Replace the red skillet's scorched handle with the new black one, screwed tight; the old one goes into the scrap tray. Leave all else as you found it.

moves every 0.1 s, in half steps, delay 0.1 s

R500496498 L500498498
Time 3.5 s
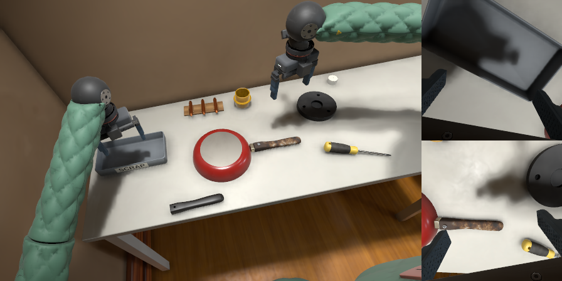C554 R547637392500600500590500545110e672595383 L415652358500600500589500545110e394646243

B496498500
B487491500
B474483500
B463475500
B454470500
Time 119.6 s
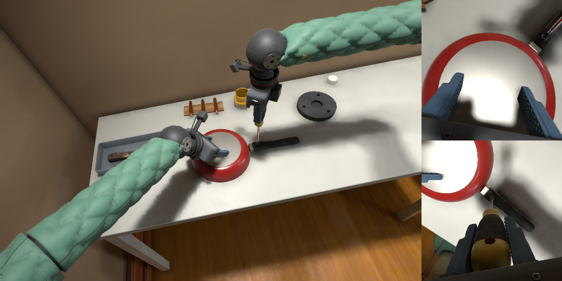C554 R521637367501600499553500585033e647579377 L488667362547577544569500427069e413584229

R504506500502614500500
R504506502502618500500
R504506502502620500500
R504506502502620500500
R504506500502618500500
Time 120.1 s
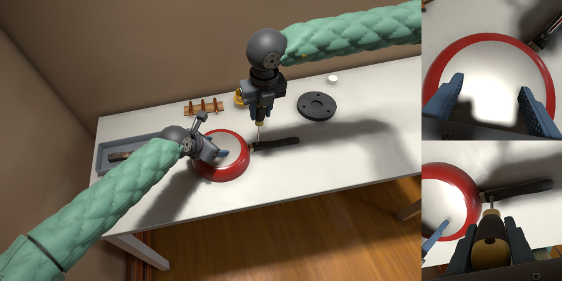C554 R521637367501600499600499500033e647580377 L488667362547577544569500427069e413585229

R504506500502620500500
R504506500502622500500
R504506500502620500500e494510498
R504506500502618500500 Le505510512
R504506500502618500500e492510499
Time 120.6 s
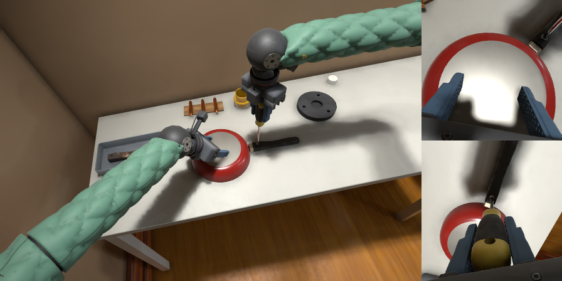C554 R521637367501600499550499413033e647582377 L488667362546577544569500427069e413584229

R504506500502618502500
R504506500502618500500
R504506500502620500500
R502506500502620500500e494510500
R504506500502618500500
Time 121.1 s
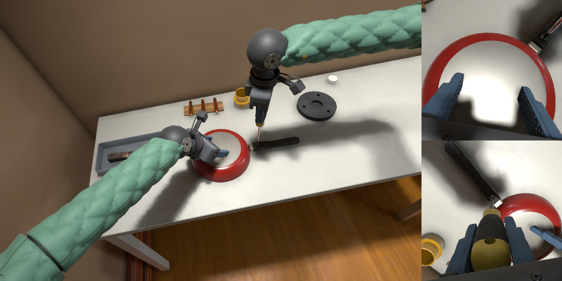C554 R521637367501600499450499413033e647583377 L488667362547577544569500427069e413585229

R502506498502616500500
R502506500502616500500
R502506500502618500500
R504506500502618500500
R502506500502618500500
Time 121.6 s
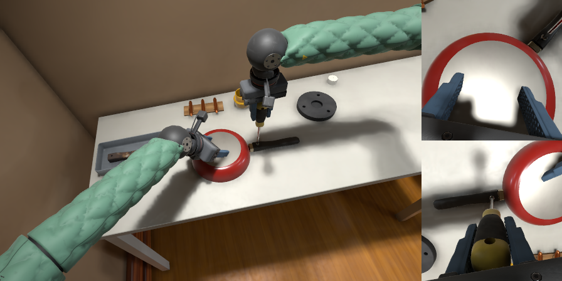C554 R521637367500600499400500498033e647586376 L488667362547577544569500427069e413585229

R502506500502618500500
R502504500502612500500e492510499
R502494500502572500500
R502486500502522500500
R504484500502460500500
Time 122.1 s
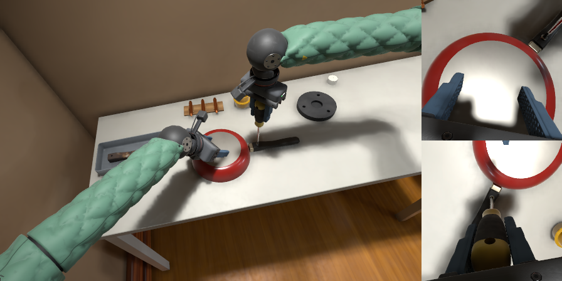C554 R521637367500600500424501565033e647586376 L488667362547577544569500427069e413585229

R504488498500412500500
R504496498500388500500
R504498498500384500500
R504498500500382502500
R504498500498382500500
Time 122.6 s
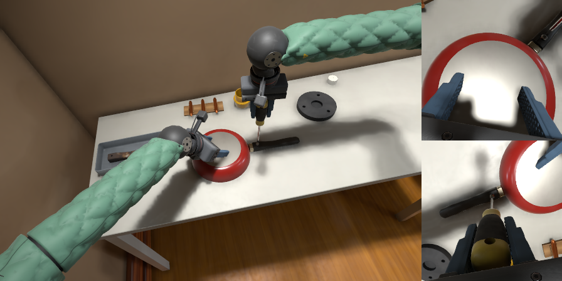C554 R521636367500600500402500479033e647585377 L488667362547577544569500427069e413585229

R504498500500384500500e494492500
R502498500500384500500
R502498500500384502500
R502500500498386500500
R504498500500384500500
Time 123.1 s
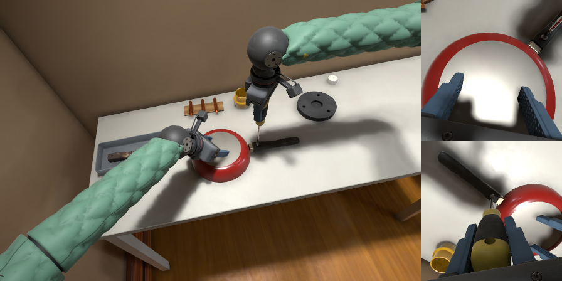C554 R521636367500600500469500405033e647583377 L488667362547577544569500427069e413585229

R502498500500384500500
R502498500500382500500
R502498500500384500500
R502498500500384500500
R502498500498384500500e494494500
